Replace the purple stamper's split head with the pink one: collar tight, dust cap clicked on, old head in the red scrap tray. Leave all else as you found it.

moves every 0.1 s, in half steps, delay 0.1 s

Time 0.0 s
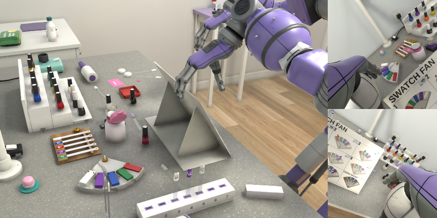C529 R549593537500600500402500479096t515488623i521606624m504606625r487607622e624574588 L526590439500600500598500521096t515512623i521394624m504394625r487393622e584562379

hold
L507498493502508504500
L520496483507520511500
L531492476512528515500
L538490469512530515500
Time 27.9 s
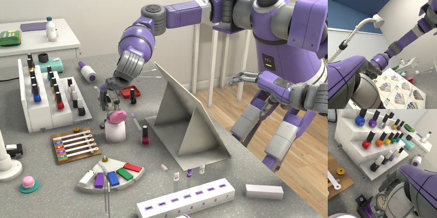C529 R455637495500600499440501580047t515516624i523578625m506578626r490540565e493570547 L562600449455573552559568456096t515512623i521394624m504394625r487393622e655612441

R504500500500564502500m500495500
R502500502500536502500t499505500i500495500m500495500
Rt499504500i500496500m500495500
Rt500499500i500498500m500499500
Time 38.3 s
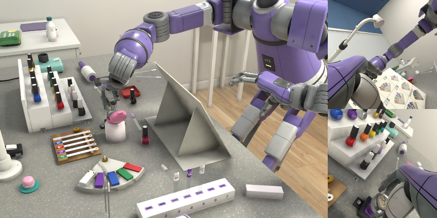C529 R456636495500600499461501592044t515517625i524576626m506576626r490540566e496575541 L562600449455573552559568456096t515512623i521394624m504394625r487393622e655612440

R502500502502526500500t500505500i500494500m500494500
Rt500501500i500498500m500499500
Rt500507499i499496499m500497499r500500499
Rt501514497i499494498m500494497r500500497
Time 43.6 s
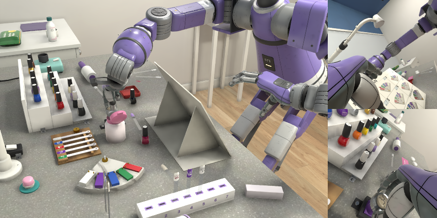C529 R456636495499600500458500591035t515522624i524572625m506571625r490540562e497569538 L562600449455573552559568456096t515512623i521394624m504394625r487393622e655612441

R500500502500408498500r500500497
R500500500500406500500e478474581
R498500500500406500500t500518496r500501498
R498500500500406500500
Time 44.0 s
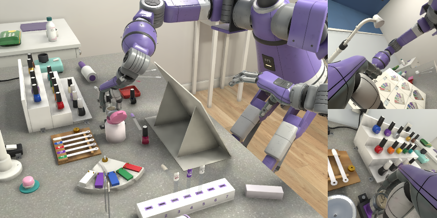C529 R456636495499600500410499544035t516521624i524571625m506571625r490540558e491564555 L562600449455573552559568456096t515512623i521394624m504394625r487393622e655612441

R500500500500408500500e492488582
R500500500500406500500r500501499
R498500500500408498500e501492570
R498500500500408498500
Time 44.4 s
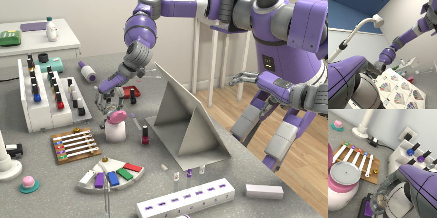C529 R456636495499600500401499485035t516521624i524571625m506571626r490541557e489561571 L562601449455573552559568456096t515512623i521394624m504394625r487393622e655613440

R500500500498422500500r500501499e503492538
R500500500498440500500t500513497i499493499m500493498
R498498500t500505499i500498499m500498499
R498496500500504500500t500499500i500501500m500501500r500499501
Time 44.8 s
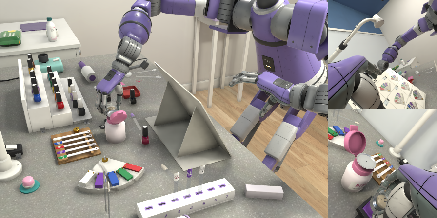C529 R456636495499600500432500427035t515521624i524571625m506571626r490543556e489559581 L562601449455573552559568456096t515512623i521394624m504394625r487393622e655613440

R500498500500548500500t500499500i500501500e499516492
R500498500500586498500t500499500i500502500m500502500
R498498498498606500500t500498500i500502500m500502500
R498500498500610502500t500495500i500505500m500506500r500500501e498510418
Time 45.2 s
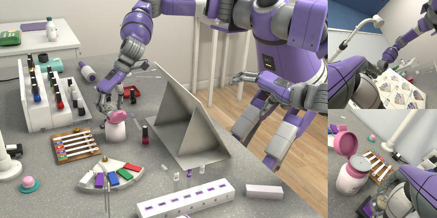C529 R456635495500600500414500450039t515519625i525573625m507573626r490542557e489561578 L562600449455573552559568456096t515512623i521394624m504394625r487393622e655612441

R498500498500610502500t500496500i499504500m500505500r500499505
R500498498500608502500r500499505e510514402
R502500500500610500500r500499506e516514399
R500500500500608500500r500499505
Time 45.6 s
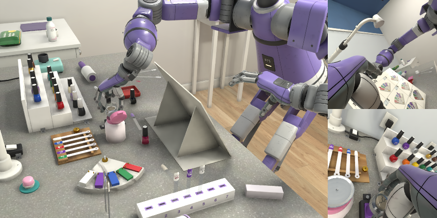C529 R456636495500600499404500527048t515515624i524578625m507579626r490541561e490564560 L562600449455573552559568456096t515512623i521394624m504394625r487393622e655612441

R500500500502606500500e528524404
R502498498502604500500t500504500i500497500m500496500
R502500498502582500500t500505500i500495500m500494500
R502500500500556500500t500505500i500495500m500494500
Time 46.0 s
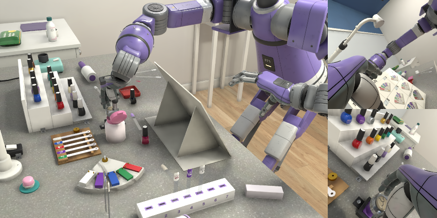C529 R456635495500600499452500588047t515516624i524577625m507578626r490540566e495569540 L562600449455573552559568456096t515512623i521394624m504394625r487393622e655612440

R502500502500530500500t500505500i500495500m500494500
Rt500504500i500495500
Rt500504499i500499500m500498499
Rt501511498i499497499m500495498r500501498
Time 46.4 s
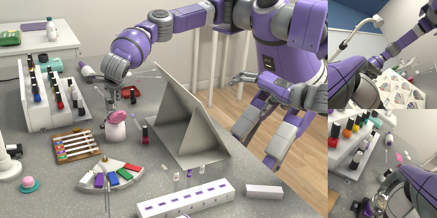C529 R456635495500600499477501597038t515519625i524572626m507572626r490540566e499572533 L562600449455573552559568456096t515512623i521394624m504394625r487393622e655612440

R500500500500496500500t501517496i499494498m499492497r500500497
R498500500500472500500t501517496i499493498r500500497
R498500500500446502500t501518496i499491498m499490497r500500497e474478548
R498498500500420502500m500490497r500500497
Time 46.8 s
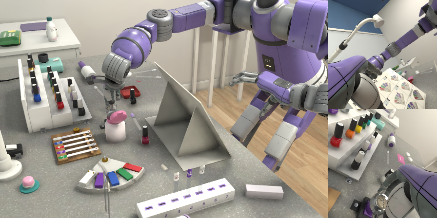C529 R456635495500600500473500596036t515521624i524572625m506572626r490540563e498571536 L562600449455573552559568456096t515512623i521394624m504394625r487393622e655613440

R500498500500402500500r500500497
R500498500500396500500r500500497e472466586
R500496500500394500500
R500496500500394500500r500501497
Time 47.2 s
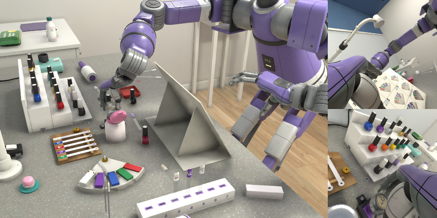C529 R456635495499600500417500555035t515521624i523571625m506571625r490540559e491565552 L562600449455573552559568456096t515512623i521394624m504394625r487393622e655612441

R500496500500396500500e490484594
R498496500500394500500
R498496500500396500500t500517496r500501499e500492583
R498496500500402500500
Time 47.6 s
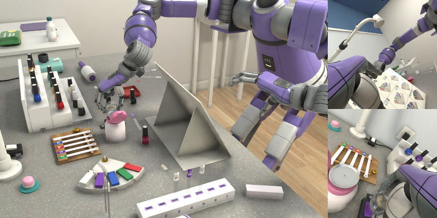C529 R456635495500600500402500479035t515521624i523571625m506571625r490541557e489561572 L562601449455573552559568456096t515512623i521394624m504394625r487393622e655613441

R500496500500408498500e506480548
R498496502498418498500
R496496500498432498500
R496498500498440500500
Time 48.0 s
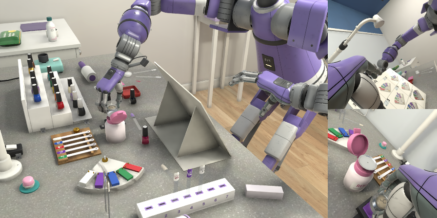C529 R456634495500600501438500421035t515521624i524571625m506571625r490542556e490558582 L562600449455573552559568456096t515512623i521394624m504394625r487393622e655612441

R496496499498444500500
R496496499500448500500
R498496500500464500500
hold
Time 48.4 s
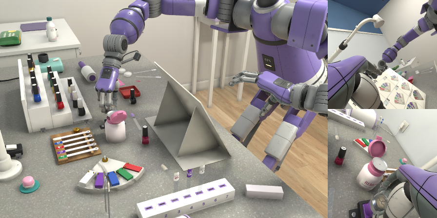C529 R456634495500600500476500403035t514521624i524571625m506571625r490542556e490562583 L562600449455573552559568456096t515512623i521394624m504394625r487393622e655612441

hold
R500500500500500500500
hold
R500498500
R503478506
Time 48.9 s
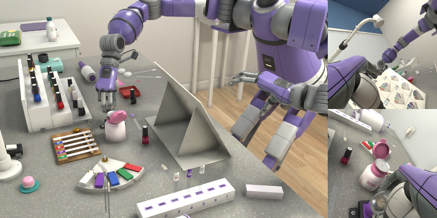C529 R456634495500600500482500402035t514521624i524571625m506571625r490542556e490564583 L562600449455573552559568456096t515512623i521394624m504394625r487393622e655612441

R510456515500502500500e505468524
R532460544500504500500
R552478574500506500500
R562494589500506500500
